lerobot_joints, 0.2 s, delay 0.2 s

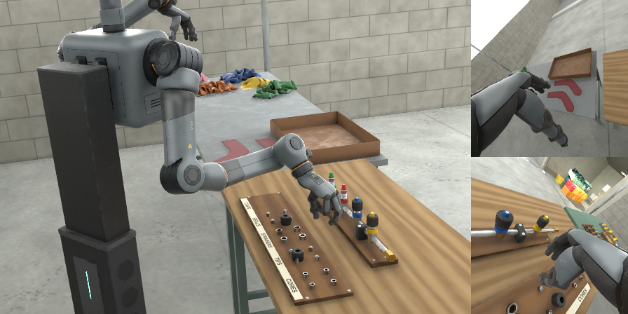R joints -26 13 7 110 -21 -84 86, 300 -505 97, -2 -1 -100, -4 -100 1, 39, tips 16 19 123, 26 74 125, 6 74 125, -13 40 67. L joints 48 66 -19 123 63 -98 51, 560 229 531, 0 0 -100, -100 0 0, 96, tips 17 13 122, 29 -106 123, 6 -107 125, -18 -107 121. Torso joints 875. Base. Camera -1036 -1279 841, 73 59 -34, 61 -79 -7
{"right_j1.pos": -25.5, "right_j2.pos": 13.1, "right_j3.pos": 6.9, "right_j4.pos": 109.8, "right_j5.pos": -21.2, "right_j6.pos": -83.8, "right_j7.pos": 86.0, "right_grip.pos": 41, "right_thumb_x.pos": 16.2, "right_thumb_y.pos": 19.0, "right_thumb_z.pos": 123.1, "right_index_x.pos": 26.0, "right_index_y.pos": 74.4, "right_index_z.pos": 125.0, "right_middle_x.pos": 5.6, "right_middle_y.pos": 74.4, "right_middle_z.pos": 124.9, "right_ring_x.pos": -13.1, "right_ring_y.pos": 40.1, "right_ring_z.pos": 66.6, "left_j1.pos": 48.2, "left_j2.pos": 66.4, "left_j3.pos": -19.4, "left_j4.pos": 123.2, "left_j5.pos": 63.3, "left_j6.pos": -97.6, "left_j7.pos": 51.3, "left_grip.pos": 100, "left_thumb_x.pos": 17.0, "left_thumb_y.pos": 12.7, "left_thumb_z.pos": 122.0, "left_index_x.pos": 29.1, "left_index_y.pos": -106.0, "left_index_z.pos": 123.5, "left_middle_x.pos": 5.6, "left_middle_y.pos": -106.9, "left_middle_z.pos": 124.6, "left_ring_x.pos": -18.0, "left_ring_y.pos": -107.0, "left_ring_z.pos": 121.0, "t1.pos": 875.2, "forward.pos": 0.0, "left.pos": 0.0, "turn_left.pos": 0.0}

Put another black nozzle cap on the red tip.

{"right_j1.pos": -47.3, "right_j2.pos": 18.6, "right_j3.pos": 3.7, "right_j4.pos": 117.3, "right_j5.pos": -14.8, "right_j6.pos": -53.7, "right_j7.pos": 69.7, "right_grip.pos": 41, "right_thumb_x.pos": 16.4, "right_thumb_y.pos": 19.1, "right_thumb_z.pos": 123.1, "right_index_x.pos": 26.1, "right_index_y.pos": 74.3, "right_index_z.pos": 125.0, "right_middle_x.pos": 5.6, "right_middle_y.pos": 74.4, "right_middle_z.pos": 124.9, "right_ring_x.pos": -13.2, "right_ring_y.pos": 40.0, "right_ring_z.pos": 66.7, "left_j1.pos": 48.2, "left_j2.pos": 66.4, "left_j3.pos": -19.5, "left_j4.pos": 123.4, "left_j5.pos": 63.2, "left_j6.pos": -97.7, "left_j7.pos": 51.4, "left_grip.pos": 100, "left_thumb_x.pos": 17.0, "left_thumb_y.pos": 12.7, "left_thumb_z.pos": 122.0, "left_index_x.pos": 29.1, "left_index_y.pos": -106.0, "left_index_z.pos": 123.5, "left_middle_x.pos": 5.6, "left_middle_y.pos": -106.9, "left_middle_z.pos": 124.6, "left_ring_x.pos": -18.0, "left_ring_y.pos": -107.0, "left_ring_z.pos": 121.0, "t1.pos": 875.2, "forward.pos": -0.1, "left.pos": 0.0, "turn_left.pos": 0.0}
